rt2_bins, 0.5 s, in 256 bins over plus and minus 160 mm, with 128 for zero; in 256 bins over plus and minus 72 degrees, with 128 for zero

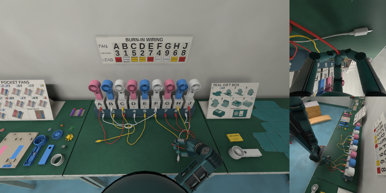R 396 -184 52, 39 61 -69, -55 76 36, 2, tips 0 -13 151, 12 7 150, -2 1 145. Base. Head 0 46. Camera 111 0 757, 70 0 -72, 0 -100 0

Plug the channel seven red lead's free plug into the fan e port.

0 146 146 143 130 127 114 252 129 128 127 129 128 128 127 129 128 128 128 128 128 128
